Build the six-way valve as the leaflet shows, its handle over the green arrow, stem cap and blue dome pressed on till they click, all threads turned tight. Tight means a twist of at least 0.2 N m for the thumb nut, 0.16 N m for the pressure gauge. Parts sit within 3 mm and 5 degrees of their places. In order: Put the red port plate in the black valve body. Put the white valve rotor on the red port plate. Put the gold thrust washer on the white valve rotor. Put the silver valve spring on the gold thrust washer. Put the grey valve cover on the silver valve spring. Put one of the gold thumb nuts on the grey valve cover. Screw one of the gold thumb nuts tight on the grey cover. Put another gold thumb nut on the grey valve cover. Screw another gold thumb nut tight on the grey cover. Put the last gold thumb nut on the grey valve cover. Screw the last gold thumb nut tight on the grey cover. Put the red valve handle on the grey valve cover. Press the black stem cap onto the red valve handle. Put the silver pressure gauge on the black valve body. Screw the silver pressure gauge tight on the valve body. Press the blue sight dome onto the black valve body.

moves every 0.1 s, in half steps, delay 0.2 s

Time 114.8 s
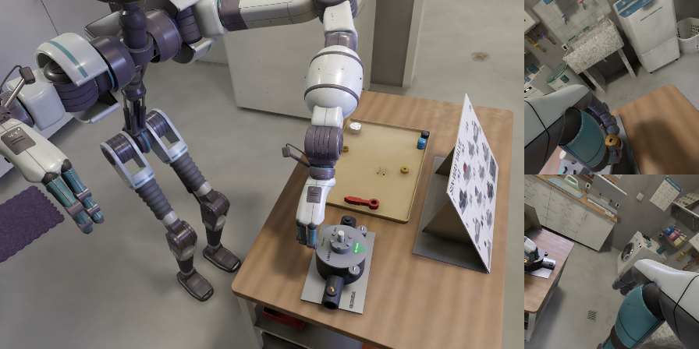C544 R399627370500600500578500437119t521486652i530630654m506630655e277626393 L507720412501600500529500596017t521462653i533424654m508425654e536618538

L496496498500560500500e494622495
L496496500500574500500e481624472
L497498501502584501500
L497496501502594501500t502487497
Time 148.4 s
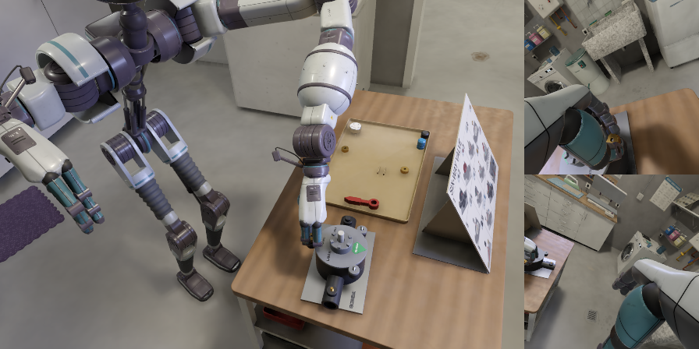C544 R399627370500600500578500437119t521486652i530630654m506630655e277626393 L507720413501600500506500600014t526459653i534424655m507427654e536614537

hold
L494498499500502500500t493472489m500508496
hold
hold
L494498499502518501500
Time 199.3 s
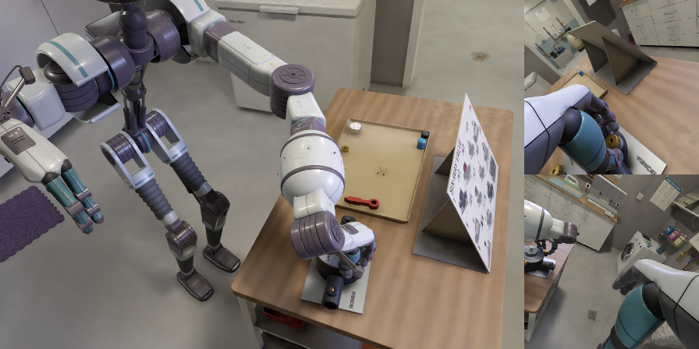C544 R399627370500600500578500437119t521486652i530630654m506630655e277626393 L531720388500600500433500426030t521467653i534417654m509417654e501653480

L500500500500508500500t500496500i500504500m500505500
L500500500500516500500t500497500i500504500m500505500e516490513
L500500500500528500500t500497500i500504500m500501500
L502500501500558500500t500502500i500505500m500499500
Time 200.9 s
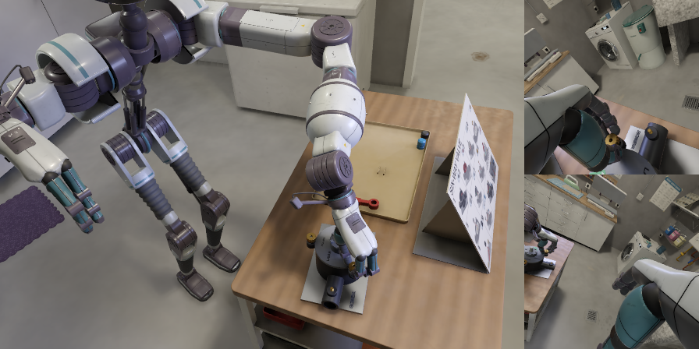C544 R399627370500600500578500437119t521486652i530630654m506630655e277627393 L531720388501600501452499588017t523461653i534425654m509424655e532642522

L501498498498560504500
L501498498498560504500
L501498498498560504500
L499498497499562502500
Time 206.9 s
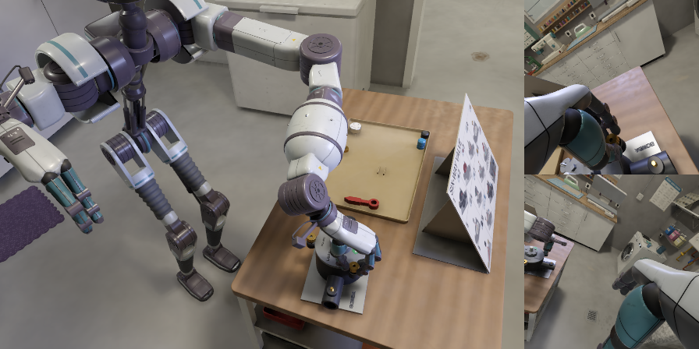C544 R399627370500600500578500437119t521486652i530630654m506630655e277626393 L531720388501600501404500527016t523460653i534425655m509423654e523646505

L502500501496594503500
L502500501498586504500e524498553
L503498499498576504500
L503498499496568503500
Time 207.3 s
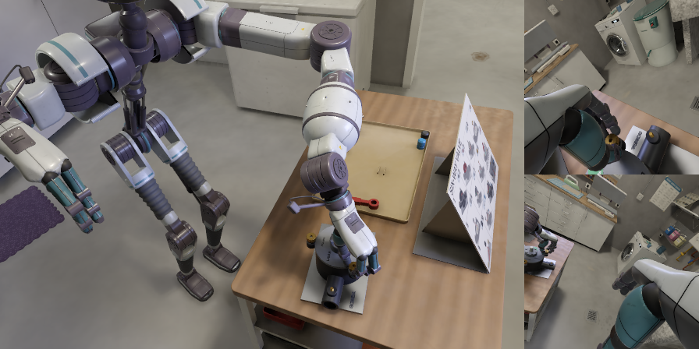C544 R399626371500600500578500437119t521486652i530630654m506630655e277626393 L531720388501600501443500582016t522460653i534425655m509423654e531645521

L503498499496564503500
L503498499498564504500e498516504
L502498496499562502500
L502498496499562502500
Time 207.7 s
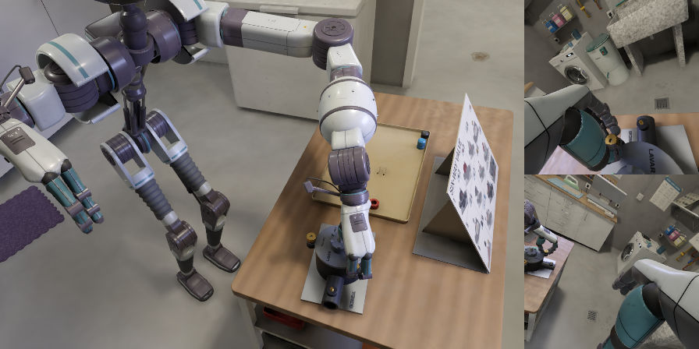C544 R399627370500600500578500437119t521486652i530630654m506630655e277627393 L531720388501600500488500599016t522461653i534425655m509423654e533646526

L502498496499564502500
L500496496499570502500e469568459
L500496496499574502500e459570440
L502498496501580503500
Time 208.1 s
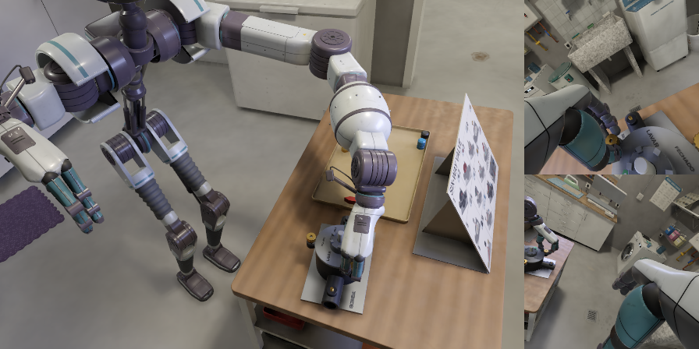C544 R399627370500600500578500437119t521486652i530630654m506630655e277626393 L531720388501600500533500594016t522461653i534425655m509424654e531652524

L500498496502588501500
L500496496500578500500
L497496496502546501500t498487497
hold
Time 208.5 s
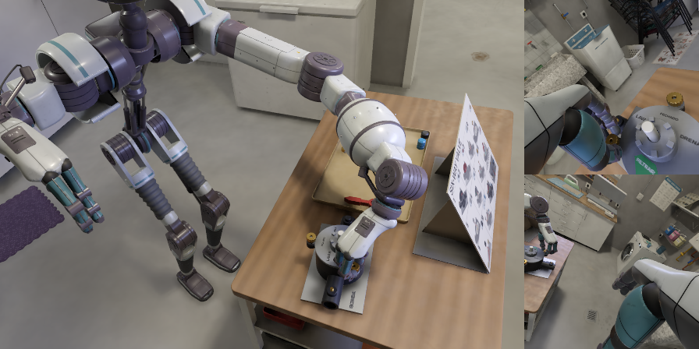C544 R399626370500600500578500437119t521486652i530630654m506630655e277626393 L532720388500600499579500561016t523461653i534425655m509424654e522661509

hold
L497496496500500500500
L497498496t499492498i499504499m500503499
L497498496500498500500t500499500i500501500m500501500
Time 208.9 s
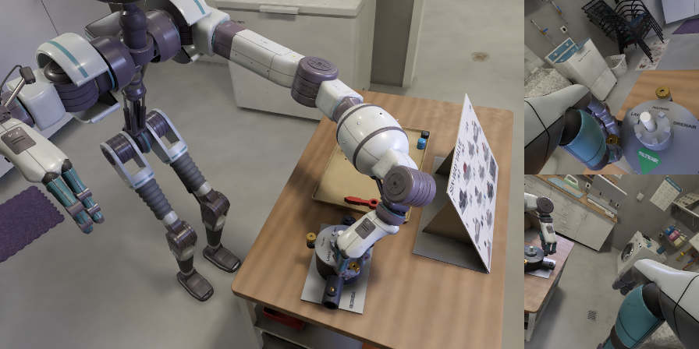C544 R399627370500600500578500437119t521486652i530630654m506630655e277626393 L532720388500600500586500550016t522461654i534426655m509424654e517660501

L497498496500492500500t500501500i500499500m500499500
L499498497500484500500
L499498497500470500500t500500499i500499500m500499500e528498542
L500500500500444500500i500498500m500498500
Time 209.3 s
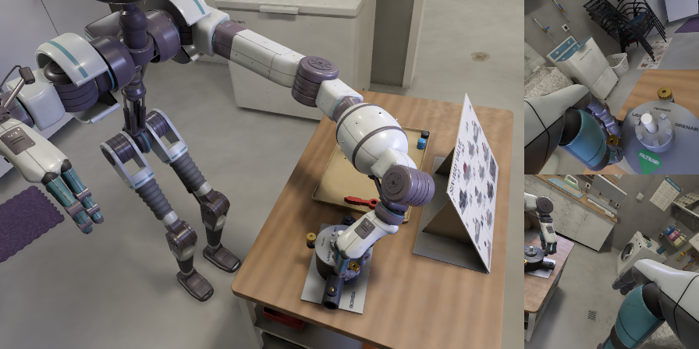C544 R399627370500600500578500437119t521486652i530630654m506630655e277626393 L531720388500600500585500553019t523464654i534425655m509424654e518660501

L499500502500424500500t500502499i500495500m500496500e554496591
L498500504499418502500t499504500i500492500m500494500
L499498502496424503500t499504500i499494500
L500500500497430501500t499501500e529476556
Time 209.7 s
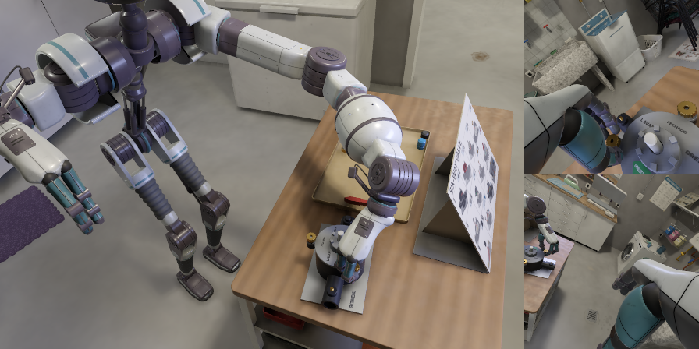C544 R399627370500600500578500437119t521486652i530630654m506630655e277627393 L532720388501600502556498583024t522466653i534421655m509421654e525660514

L500500500497432501500
L498498499498434499500e519450528
L499502502498436499500
L500498500498438499500e505464503
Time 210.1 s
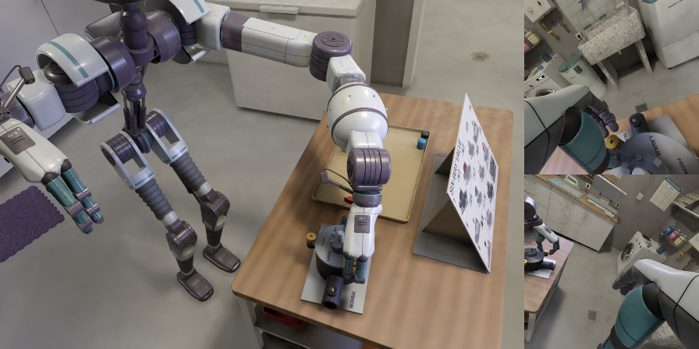C544 R399627370500600500578500437119t521486652i530630654m506630655e277627393 L531720388500600501515499599031t521468653i533417655m509417654e531654525

L499504502500434500500
L501500498501428498500
L501502498501424498500
L499500497501414498500e481500454
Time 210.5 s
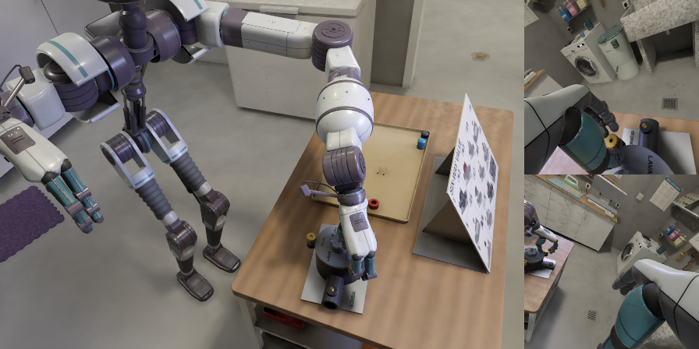C544 R399626370500600500578500437119t521486652i530630654m506630655e277626393 L531720388499600500470499595031t521468653i533417655m509417654e533647526

L501500498501400498500
L499498497502392496500e458504412
L499500497504388497500
L501498498505386496500e432514392
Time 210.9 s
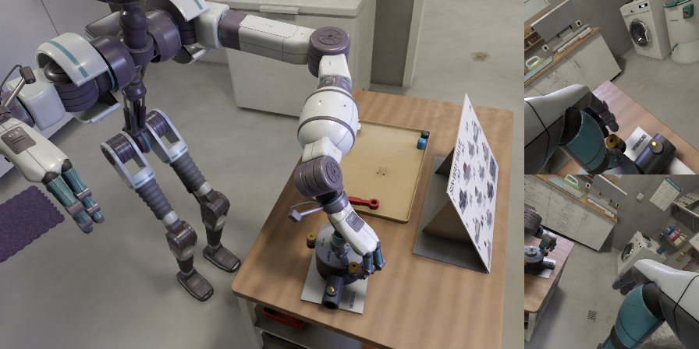C544 R399627370500600500578500437119t521486652i530630654m506630655e277626393 L531720388498600499420499561031t521468653i533417655m509417654e530648518

L500500500504386497500
L498500499505386498500e413520389
L498502499505386498500
L496500500505408498500e415504408
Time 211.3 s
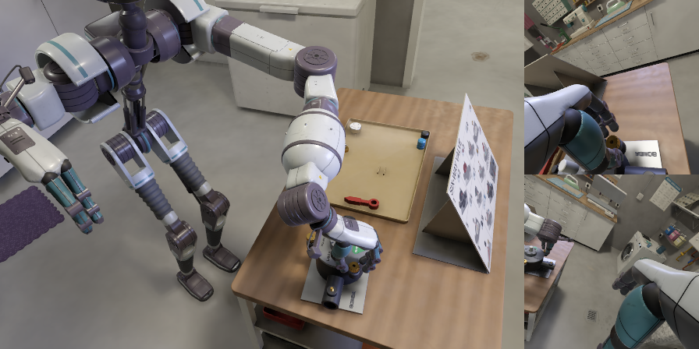C544 R399627370500600500578500437119t521486652i530630654m506630655e277626393 L532720388499600497403498476031t521468653i533417655m509417654e518652499

L495502502505438498500e439488436
L499500502504468500500
hold
hold
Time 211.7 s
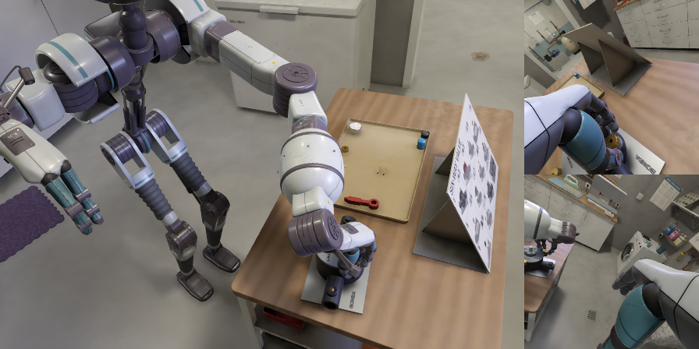C544 R399627370500600500578500437119t521486652i530630654m506630655e277626393 L531720388500600499432499427031t521467653i533417655m509417654e503653482

hold
L498500499501502498500t500498500i500502500m500501500
L498500499501504498500t500495500i500506500m500504500
L500500500500506500500t500494500i500507500m500505500
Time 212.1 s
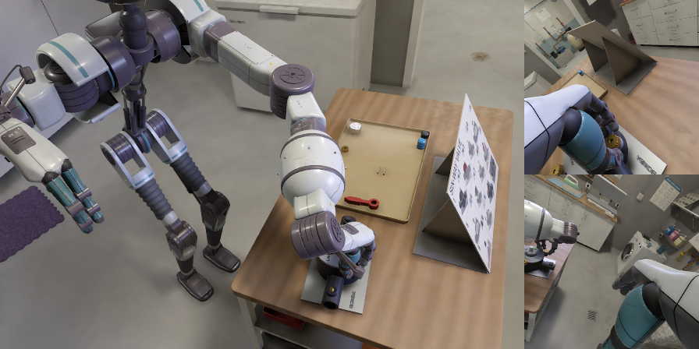C544 R399627370500600500578500437119t521486652i530630654m506630655e277626393 L532720388499600500433500425031t521467653i533417655m509417654e501653480

L502500501500508500500t500494500i500507500m500505500
L502500501500516500500t500495500i500507500m500505500
L500500500500528500500t500500499i500502499m500505500
L501500503500552500500t500497499i500504499m500501500e550484547
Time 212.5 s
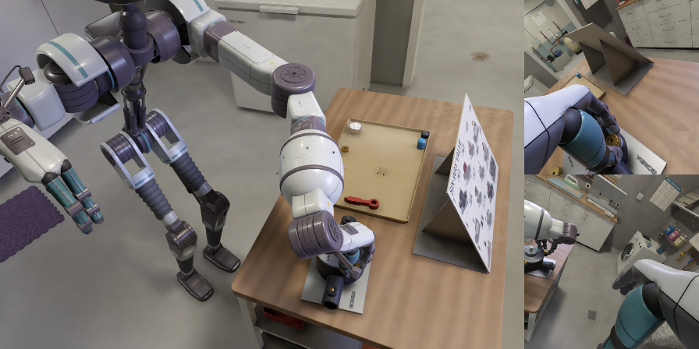C544 R399627370500600500578500437119t521486652i530630654m506630655e277626393 L531720388500600500430500429020t521463654i534423655m509422655e502653481

L499500502499574502500t500491497i499505498m500502498
L499500502499586502500t501486497i499507498m500503498
L501500503499590502500t501485496i499507497m500505497e568478581
L502500501497590501500m500505498
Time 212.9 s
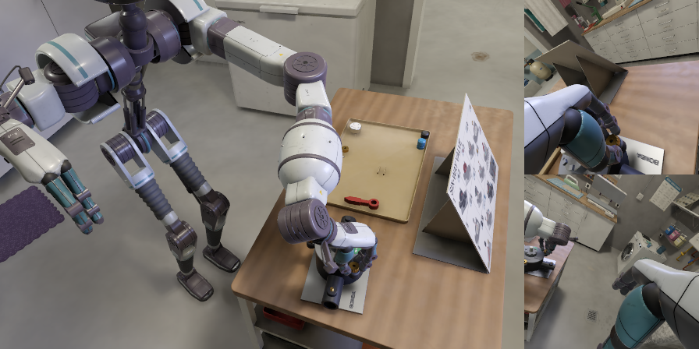C544 R399627370500600500578500437119t521486652i530630654m506630655e277626393 L531720388500600501410501456018t522463653i534425655m509423655e511650489

L502500501497584501500e556480579
L501500503499554502500
L502500501499522502500i498507498
hold
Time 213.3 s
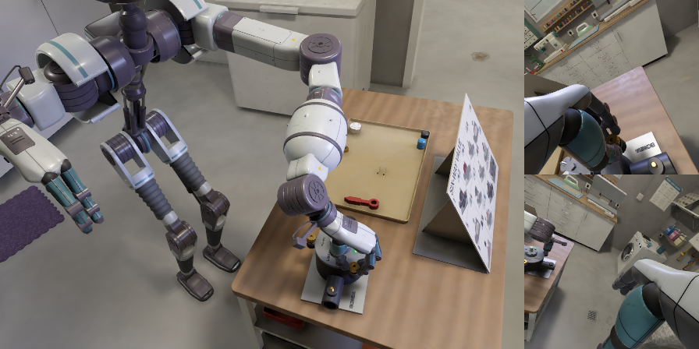C544 R399627370500600500578500437119t521486652i530630654m506630655e277626393 L531720388501600501402501522016t522461653i534425654m509424654e523646505

hold
L502500501499530502500t499488497
L502500501499562502500t500481494i498511497m500507497e530492554
L502500501499578502500t501479493i498512496m500509496
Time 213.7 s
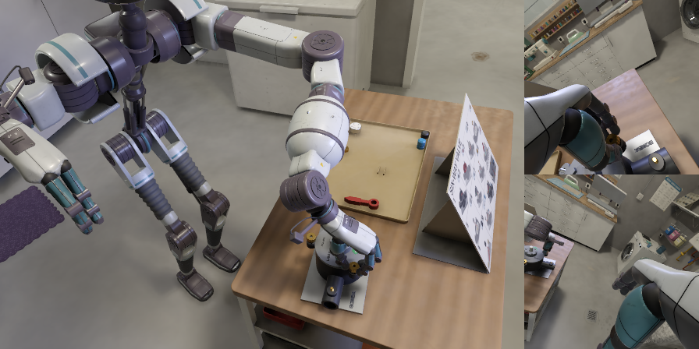C544 R399627370500600500578500437119t521486652i530630654m506630655e277626393 L531720388500600501404500527016t522461653i534425655m509424654e524645507

L502500501499580502500t501475492i498513496m499510496e531492561
L502500501497580501500t502473490i498515495m499511495
L500498500497580501500t502472490m499512495
L500498500498576504500e514492534
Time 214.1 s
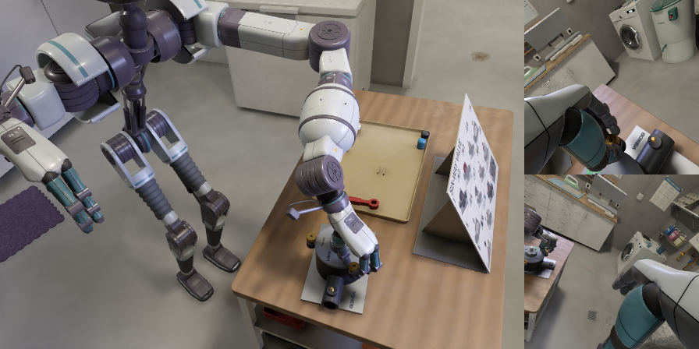C544 R399627371500600500578500437119t521486652i530630654m506630655e277626393 L531720388501600501432500573015t522460653i534425655m509424654e530644518

L501500498498570504500e508484520
L501498498498550504500
L501498498499524502500
L501498498499506502500
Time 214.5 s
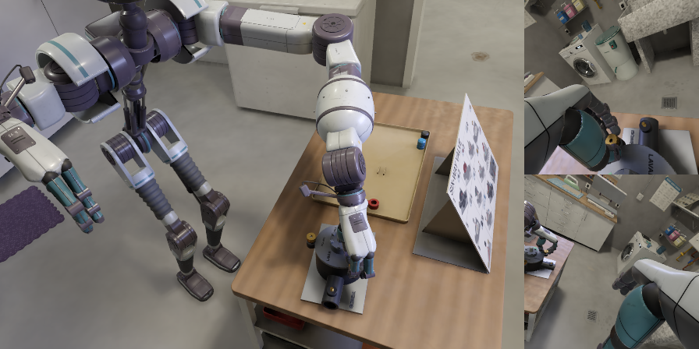C544 R399626370500600500578500437119t521486652i530630654m506630655e277626393 L531720388501600501472500596015t522460653i534426655m509424654e533642525

Lt502474491i497513495m500510496
Lt502472490i497515495m500511495
L499498497500514500500e499490497
L499498497500538500500
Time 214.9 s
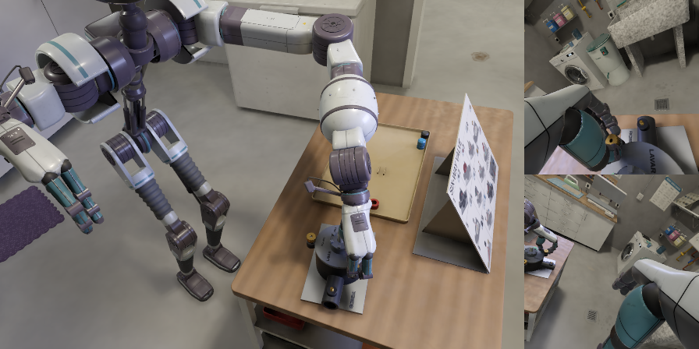C544 R399627370500600500578500437119t521486652i530630654m506630655e277626393 L531720388500600500482500598015t522460653i534426655m509424654e533642526

L499498497500554500500t502474491i497513495m499510496
L499498497499560502500t502472489i497514494m499511495
L499498497500562500500t502471489e483566480
L499498497500560500500e475578471
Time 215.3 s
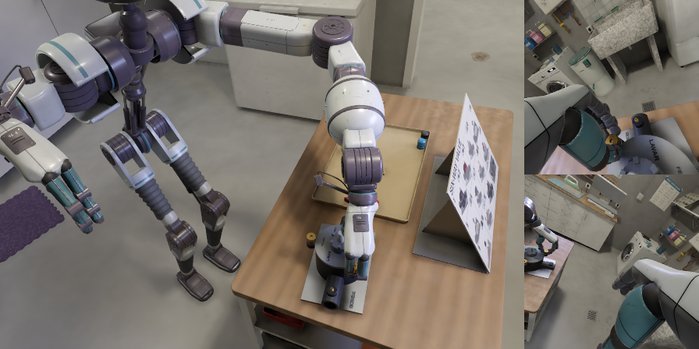C544 R399627370500600500578500437119t521486652i530630654m506630655e277626393 L531720388500600500509500600015t522461653i534426655m509424654e533644525

L499498497499540502500
hold
hold
hold
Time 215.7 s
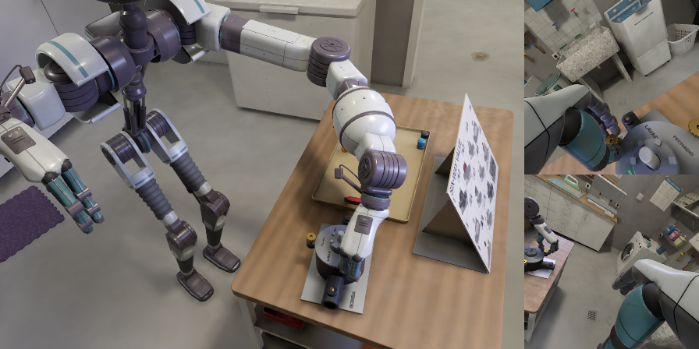C544 R399627370500600500578500437119t521486652i530630654m506630655e277626393 L532720388500600500542500591015t522460653i534426654m509425654e529657521

L499496497501534498500e477530466
L499496497501568498500
L497498496502586501500
L497496496502582501500
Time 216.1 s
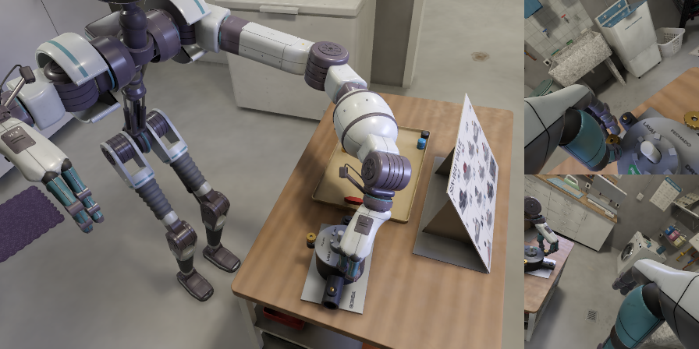C544 R399626371500600500578500437119t521486652i530630654m506630655e277626393 L532720388501600500548500587015t523460653i534425655m509424654e528659519

L496496495500554500500
hold
L496496498t496472490i497516495
L496496498502502501500
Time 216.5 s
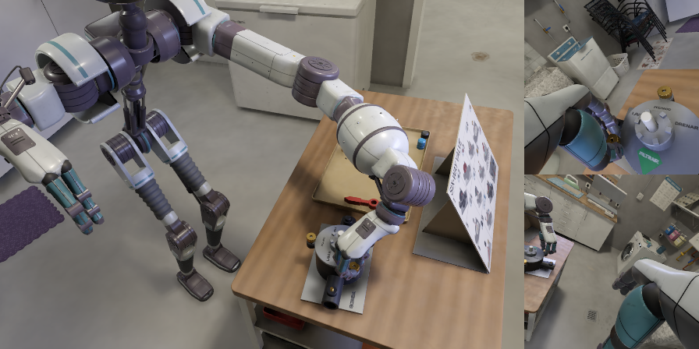C544 R399627370500600500578500437119t521486652i530630654m506630655e277626393 L532720388500600499585500552014t526460653i534425654m509426653e518660502

hold
hold
L496496498500500500500t496479493i497511496m500507497
L496498498500496500500t498493498i499504499m500502499
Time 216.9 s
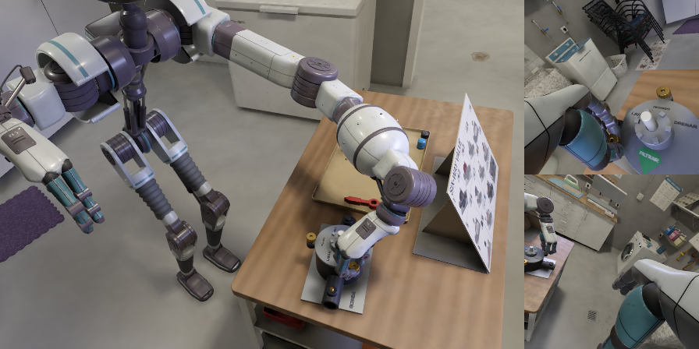C544 R399627370500600500578500437119t521486652i530630654m506630655e277626393 L532720388500600500586500551013t526460653i535426655m509426653e517660500

L496498498500488500500t500500499i500499500m500499500
L496496498500476500500t500501500e524498535
L498498499500452500500i500499500m500499500
L500500500500428500500t500499500i500499500m500498500e554496591
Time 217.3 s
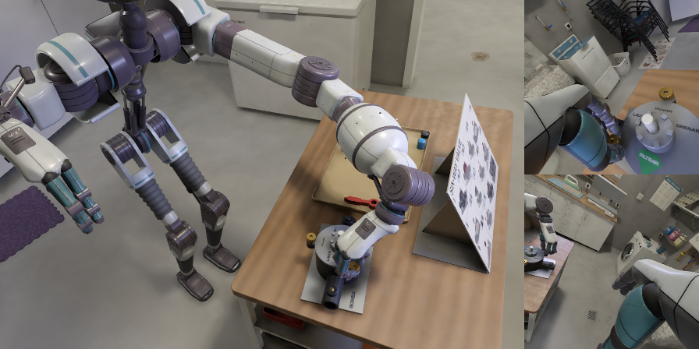C544 R399627370500600500578500437119t521486652i530630654m506630655e277626393 L532720388500600500584500554016t526462653i535426655m508426653e518660502

L498502504500418500500t500500499i500497500m500497500
L498498504497424501500t499503499i500492499m500493500
L497500501497430501500t497504499i499493500m500494501
L498502499497432501500t497503500i499495500
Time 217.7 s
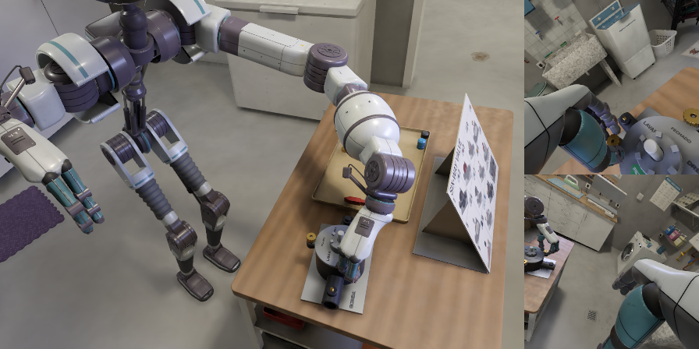C544 R399627370500600500578500437119t521486652i530630654m506630655e277626393 L532720388500600502547498588021t525464653i535423655m509423653e527658516

L497502501497432501500t497501500e516494538
L499502502498432499500e504528527
L499502502498430499500t499499500e492562516
L498502499498422499500m501499500e476592499
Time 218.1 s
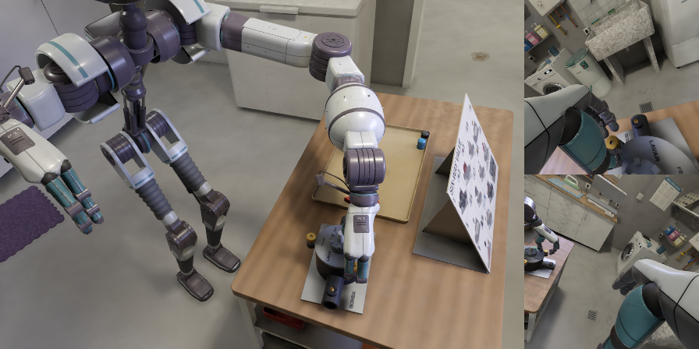C544 R399627370500600500578500437119t521486652i530630654m506630655e277626393 L531720388499600500501500600030t522468653i534417655m509418654e532656526

L501502498501416498500e460604481
L503500499501430498500e462578473
L503500499502450496500
L502500501500474496500
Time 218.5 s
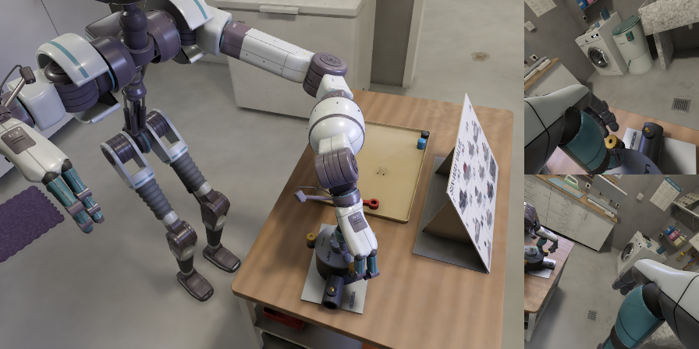C544 R399627370500600500578500437119t521486652i530630654m506630655e277627393 L531720388498600500449499586030t522467653i534417655m509417654e527672526

L499502502502490496500
hold
hold
hold
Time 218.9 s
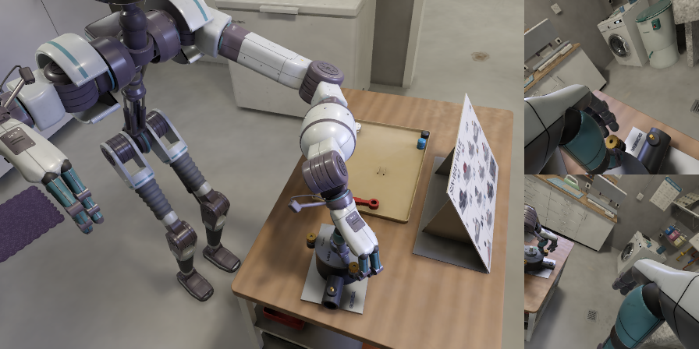C544 R399627370500600500578500437119t521486652i530630654m506630655e277626393 L531720388500600500436500576030t522467653i534417655m509417654e524676524

hold
Lt500498500i500504500m500503500
Lt500496500i500506500m500505500
hold
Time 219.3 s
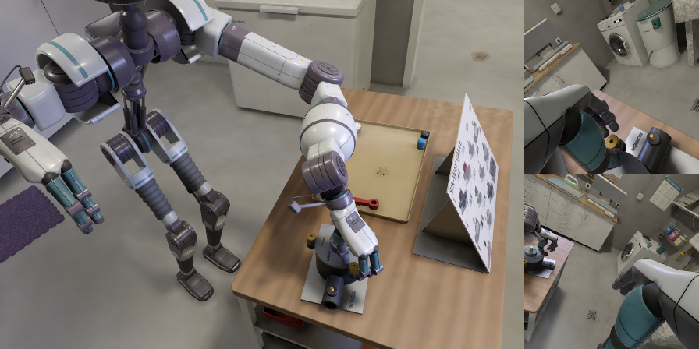C544 R399627370500600500578500437119t521486652i530630654m506630655e277626393 L531720388500600500436500576030t522467653i534417655m509417654e524676523

Lt500496500i500506500m500505500
Lt500497500i500506500m500505500
Lt500501500i500506500m500505500
Lt500497499i499503499m499502499
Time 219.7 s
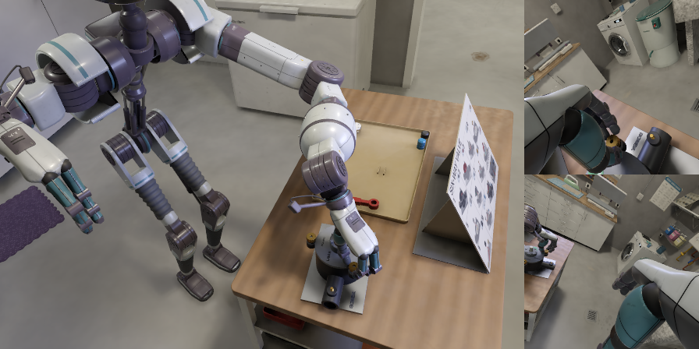C544 R399627370500600500578500437119t521486652i530630654m506630655e277626393 L531720388500600500436500576020t522463653i534424655m509422654e524676523

Lt501485496i498507497m499506497
Lt502474492i498511495m499510495
Lt503473491i498512495m499511495
L500500500500512500500t502481494i498509497m500508496
L500500500500536500500
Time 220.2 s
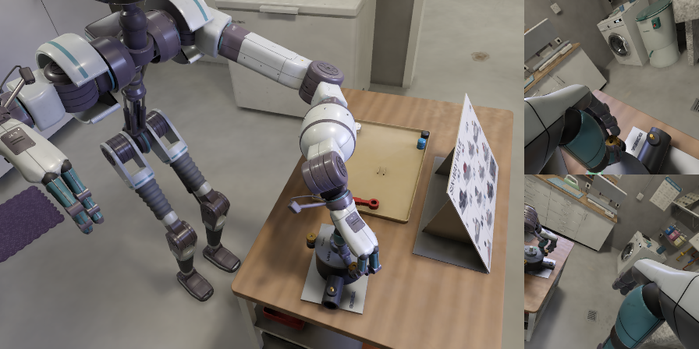C544 R399627370500600500578500437119t521486652i530630654m506630655e277626393 L531720388500600500436500577015t522461653i534427654m509424654e524676523

L502500501500556500500t502481494m500509496
L500500500499564502500t501478493i498511496m499510496
L500500500499566502500t499475491i498513495m499511495
L500500500499566502500t498474491i498514495e507486504
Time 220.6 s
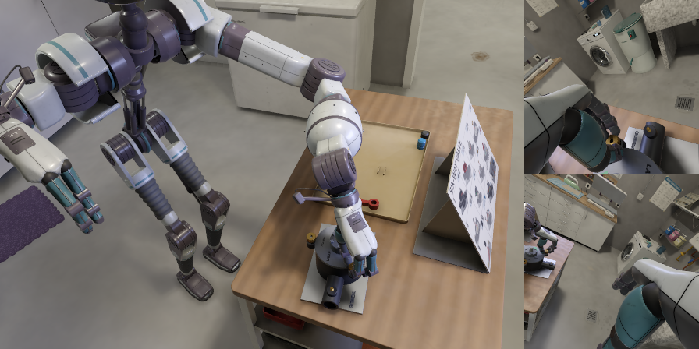C544 R399627370500600500578500437119t521486652i530630654m506630655e277626393 L531720388501600501459500591015t525461653i534426655m509425653e526676526

L499500497499554502500t496475491
L499498497499530502500m500510496
hold
Lt494475490
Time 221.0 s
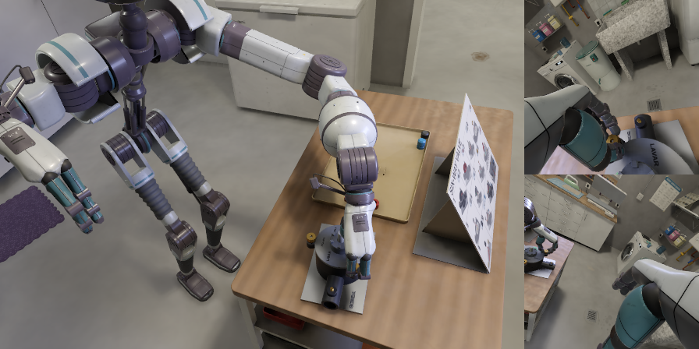C544 R399627370500600500578500437119t521486652i530630654m506630655e277626393 L532720388501600501495499600014t527460653i534426654m508426653e527673527

hold
L498500499500512500500t493475490
L499500497500536500500
L499498497500554500500t492475491
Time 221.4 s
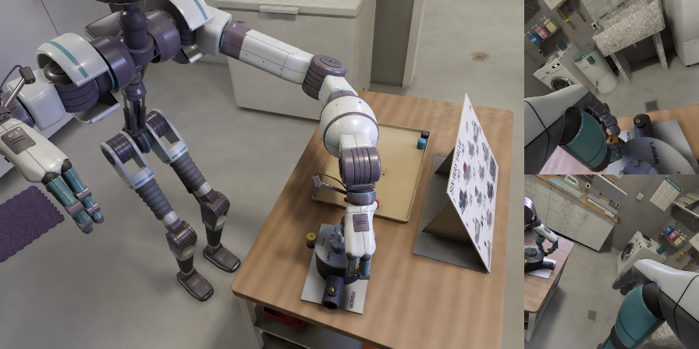C544 R399627370500600500578500437119t521486652i530630654m506630655e277626393 L532720388500600500499500600014t527460652i534426654m508426653e527673527

L499498497499560502500
L499498497499550502500t490475491
L501500498499528502500
L499500497500510500500
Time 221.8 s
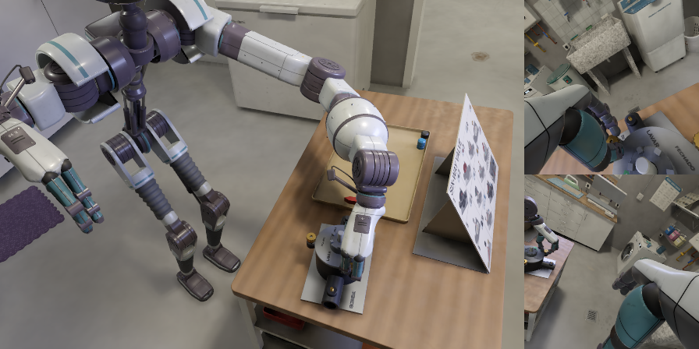C544 R399627370500600500578500437119t521486652i530630654m506630655e277626393 L531720388500600500529500596013t527460652i534428654m508426654e525673523

hold
Lt490475490i498512496m501509496
L499498497t494486496i499506498m501505498
Lt500499500i500501500m500501500
Lt500501500i499500500m499500500
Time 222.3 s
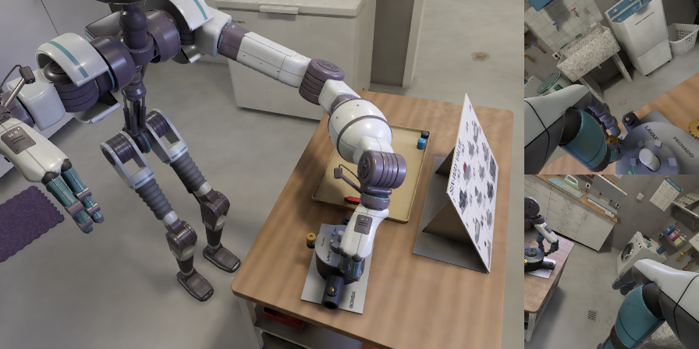C544 R399627370500600500578500437119t521486652i530630654m506630655e277626393 L532720388500600500540500592013t526460653i535427654m508427654e524673520

L498496499i499499500m499499500
L500490500t499500500m500498500
L501478503i500499500e508482502
L502464513t499503499i500496499m500495499
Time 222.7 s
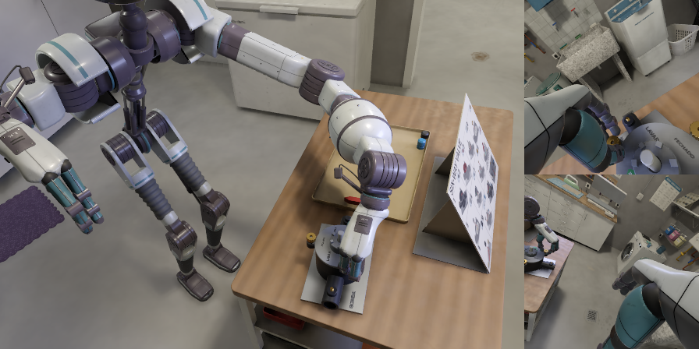C544 R399627370500600500578500437119t521486652i530630654m506630655e277626393 L531720388500600500540500591018t527464653i534426655m507426654e524673520

L504456531500496500500t498507500i500490500m501491500
L507454556500494500500t497507500i500489500m501491501
L511452578500494500500t496504500m501493501
L514458591502492501500t497502500
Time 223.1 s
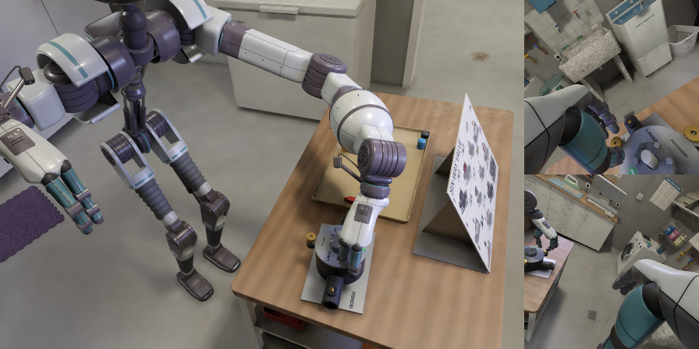C544 R399627370500600500578500437119t521486652i530630654m506630655e277626393 L532712392500600500539500592028t525467653i534419654m508419654e527669523

L512468590501492503500
L511484587501492503500e523494589
L512504590502492501500
L514520598502492501500
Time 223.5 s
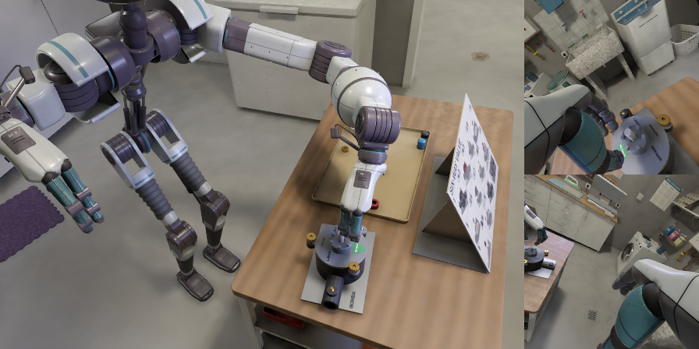C544 R399627370500600500578500437119t521486652i530630654m506630655e277626393 L534704409501600499534501594036t522470653i534414654m509414654e533668541

L515530605501492503500
L515530609501490503500
L514530611502490501500
L514530611502490501500e494496614
